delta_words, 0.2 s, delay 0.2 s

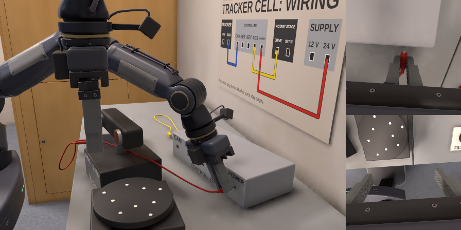R -117 153 416, 0 100 0, 25 0 -97, 110. L 116 361 600, 38 92 -13, 46 -31 -83, 11. Base. Camera 415, 0 30 95, 100 0 0

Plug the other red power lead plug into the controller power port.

R left 1 tipaway 0 L right 14 away 8 tipaway 0 close 11 B500500500
